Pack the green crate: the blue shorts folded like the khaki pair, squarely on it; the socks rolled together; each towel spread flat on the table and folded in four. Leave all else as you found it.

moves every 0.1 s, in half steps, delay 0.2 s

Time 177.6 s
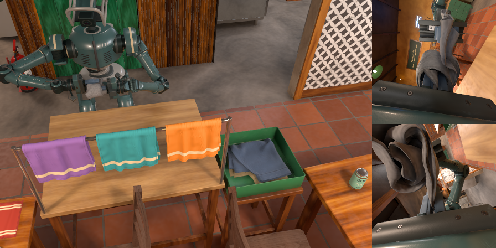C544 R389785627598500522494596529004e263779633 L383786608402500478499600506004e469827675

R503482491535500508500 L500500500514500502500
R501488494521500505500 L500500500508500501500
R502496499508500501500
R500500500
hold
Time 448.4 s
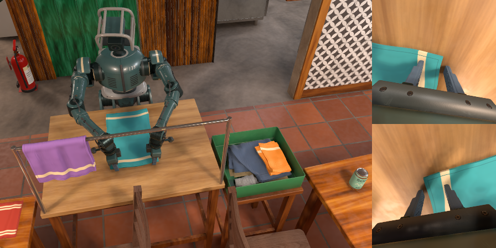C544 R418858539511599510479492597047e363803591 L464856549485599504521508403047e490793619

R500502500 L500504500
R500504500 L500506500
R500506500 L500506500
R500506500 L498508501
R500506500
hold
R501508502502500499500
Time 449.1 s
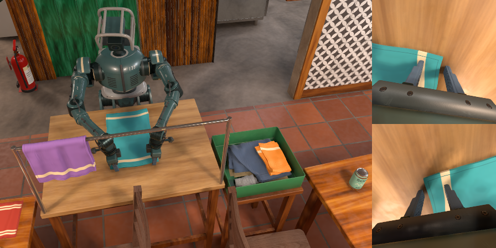C544 R418859539511599510479493597047e363803591 L464857549485599504522507403047e491794619

hold
hold
R501508502503500500495 L498506501503500500495
R501506504 L498506504
R500506507503500500490 L497508507503500500490
R498506511 L497506509504500502500
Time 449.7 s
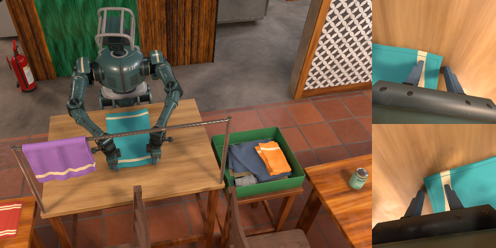C544 R418859539512599510479493597043e363803591 L464857549485599504522507403043e491794619

R498506511504500499490 L496506512506500501490
R497506509506498501500 L496506512506500501500
R499504508506498501495 L498506511506500501495
R500506510506500501500 L498506511507500503500
R500506510506500501493 L498506511508500501493
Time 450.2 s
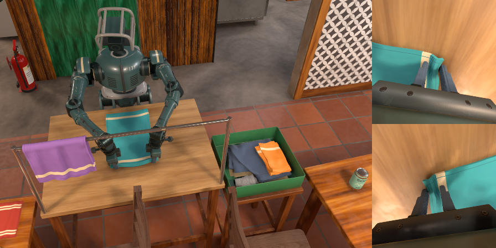C544 R417859541511599512478491597024e362803591 L464857551485599505522509403024e491793619

R498506511508500501500 L496506512508500501500
R499504508508500501495 L497506509508500501494
R499506508508500501500 L497506509508502501500
R499506508506500501496 L497506509507502503496
R499506508 L497506509
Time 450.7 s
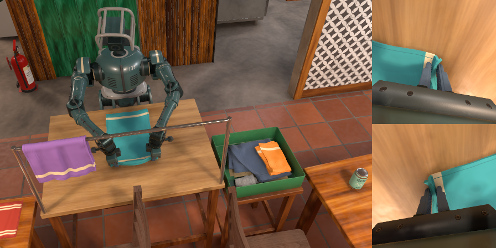C544 R417859543511598517479486597012e363804591 L464857553483598510522514403012e490794619

R499506508501500502497 L499506508503500500497
L497506507
hold
hold
R500506503
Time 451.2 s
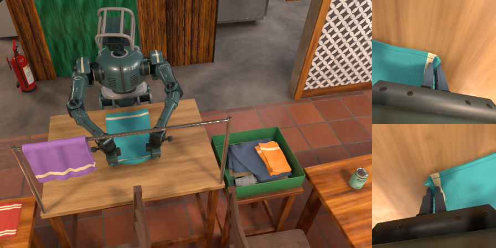C544 R417859544510598518479484596006e363804591 L463857554483598512521516404005e491794619

R500508503502500499490 L500506503501500502490
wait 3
R498506501
hold
hold
R498490504498500501500 L499488506499500498500
R498470511496500501500 L496470512498500497500
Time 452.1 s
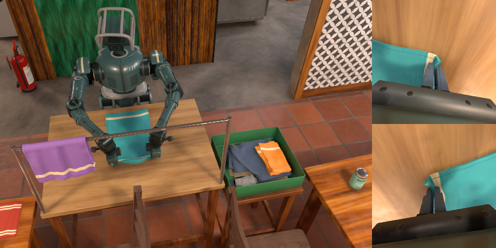C544 R417859545510598519479484596005e362804591 L463857554482598512521516404005e491794619

R494446523493500500500 L496444522493500497500
R492430535492498499500 L492430535491500497500
R490428546491498497500 L492428545489500498500e552434539
R490434556488500496500 L489436554489500498500
R486444564488500496500e435468509 L487444562489500498500
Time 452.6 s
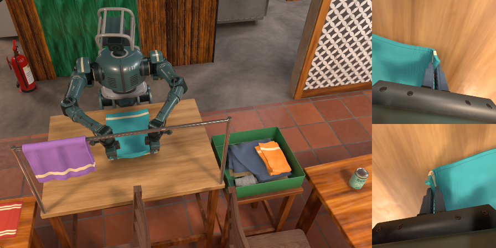C544 R415847550510599513478489597004e350798591 L462846560485599508522511403005e501783625

R486454568491500497500 L487452565489500498500
R488468560493500497500 L488466557492500499500
R492478545494500499500 L491478543494500499500
R494490523 L494490523
R499498508
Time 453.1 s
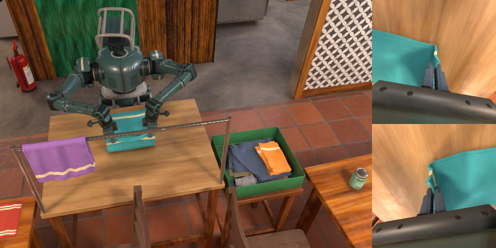C544 R412835566513599504478499598004e336792593 L458833575486599498522501402005e511773636

hold
L500500500499500498500
hold
L500500500
hold
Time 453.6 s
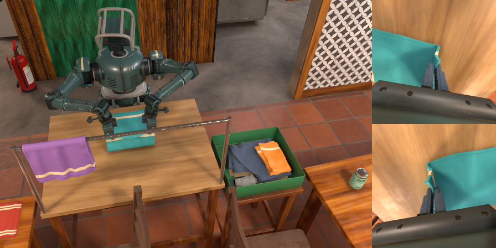C544 R412834568513599504478499598004e336792593 L458832577487599498522501402005e511772637

hold
B496500500
B484500501
B468499502
R500496503497500500500 B455499503
R500496503 B449499503
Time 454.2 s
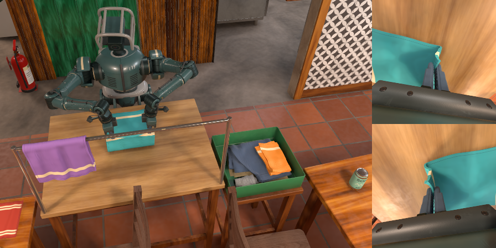C544 R411835573513599504478499598004e335792599 L457833583487599498522501403005e510772643

B451499503
B461499502
B479500501
hold
hold
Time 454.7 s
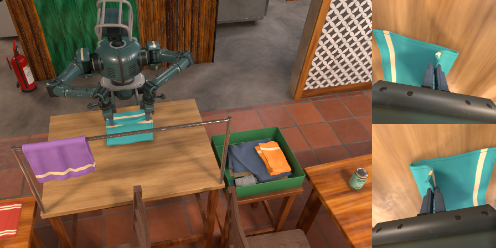C544 R406834595513599503477500597004e330792620 L452832605487599497523500403005e506772665

hold
hold
hold
hold
hold
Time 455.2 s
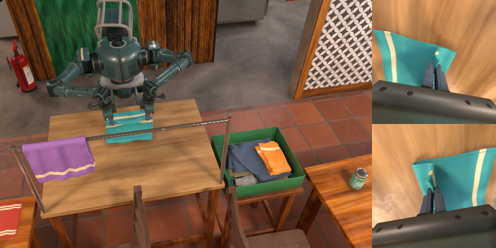C544 R407834594513599503477500597004e331792619 L453832604487599498523501403005e506772664

hold
hold
hold
hold
hold
hold
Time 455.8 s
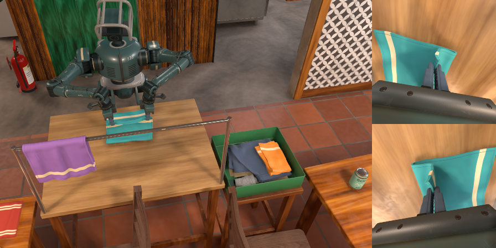C544 R407834594513599503477500597004e331792619 L453832604487599497523501403005e506772664

R496500515497500500500 L496500515497500500500
R490502534496500498500 L491502533494500499500
R485506555493500497500 L486506554492502499500
R484512567493502497500 L483512566492502499500
R483518573492502499500 L483518573492502499500e526486533
R484522572492500499500 L484520572490502500500e523486533
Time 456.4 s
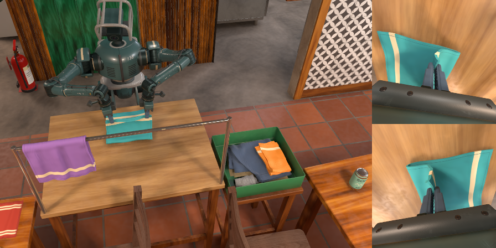C544 R404835602514599499477504597004e324793621 L451834612488599494522496403005e510771669

R485528569491500497500 L485526569490500500500e519490528
R485532566491500497500 L485532566489500498500
R487538565491500497500 L486540564489500498500
R487546562489500498500 L487544562489500498500
R488550560489500498500e491516504 L488548560489500498500
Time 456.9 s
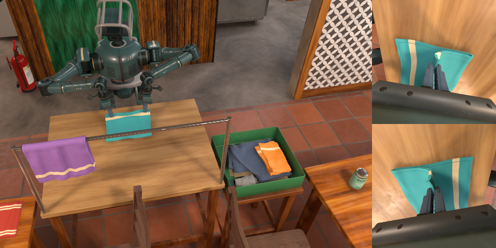C544 R400842620517598491478513597004e316796624 L446840631489598485522487403005e515769676

R489550554489500498500e491514501 L489548554489500498500
R491542543492500499500 L491542543492500499500
R495532531494500499500 L493532529494500499500e490500490
R497518517 L496518515496500498500
hold
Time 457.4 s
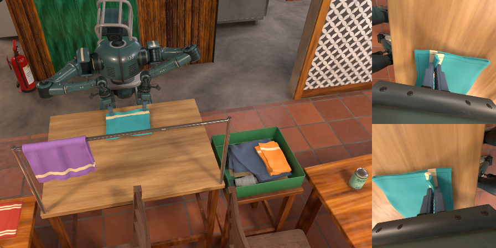C544 R397854634518597482479522595004e315800624 L443852644491597476522479405005e515770675

hold
hold
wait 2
R500500497 L502500499
L502500496
R500500497
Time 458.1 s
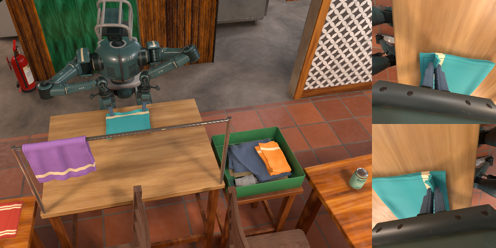C544 R397855635518597482479522595004e315800624 L443854645491597475521478405005e514769674

L500500500
hold
R500500500500500500510 L501500502500500500510
R498500504503500500505 L500500503504502502505
R499498508508500501519 L499500508508502501524
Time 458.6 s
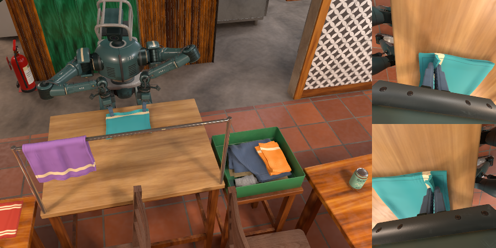C544 R397855635518597482479522595004e315800624 L443854645491597475521478405005e514770674

R498498518514500502500 L495498518514500502500
R495498528517500503536 L494496526517500503535
R491496536518500505500 L494494536519500503500
R490492541519500503523 L493492542521500505522
R493482539519500503500 L491484540521500505500
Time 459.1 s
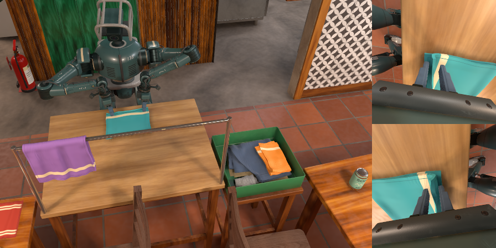C544 R396855639516598492478512597032e314801624 L442853649489598486521488403033e515770675

R494474533518500505506 L493474532518500505505
R495462518512500504500 L495462518511500502500
R497456507508500501500 L499456506508500501500
R500458500 L500458500e501482516
R500468497503500500500 L500466497503500500500
